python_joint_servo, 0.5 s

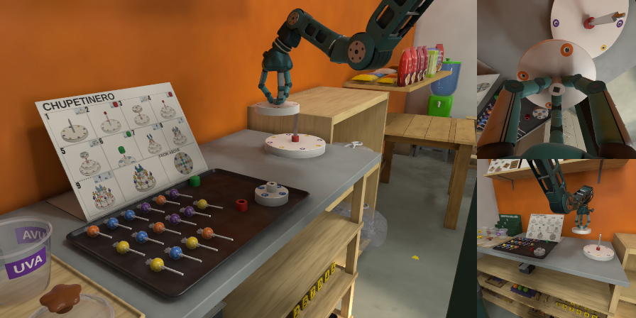R joints -2 30 83 21 -81 149, 589 52 1025, -2 -1 -100, -81 -59 3, 21, tips 0 -19 151, 16 9 152, -17 10 152. Torso joints 828. Base. Camera -361 793 1237, 80 -50 -33, -53 -85 -1
arm.servo_j([-0.029, 0.531, 1.450, 0.364, -1.413, 2.594])
arm.gripper.move(0.021)
arm.move_thumb(0.000, -0.019, 0.151)
arm.move_index(0.016, 0.009, 0.152)
arm.move_middle(-0.017, 0.010, 0.152)
torso.move(0.828)
base.move(0.000, 0.000, 0.000)

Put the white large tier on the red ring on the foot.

arm.servo_j([0.144, 0.657, 1.317, 0.225, -1.319, 2.806])
arm.gripper.move(0.007)
arm.move_thumb(0.000, -0.007, 0.145)
arm.move_index(-0.001, -0.001, 0.142)
arm.move_middle(0.000, 0.000, 0.142)
